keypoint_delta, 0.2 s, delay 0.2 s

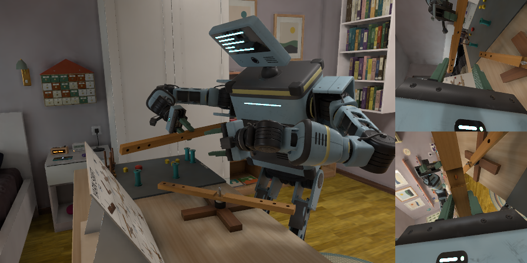R -39 251 1101, 58 43 -69, -27 90 34, 32. L 35 236 892, -70 24 67, 17 97 -17, 56. Base. Camera 482, -1 22 98, 100 3 0

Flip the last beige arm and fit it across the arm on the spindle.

R535529457514434505534426479 L500499500500501500500501501 B500500500
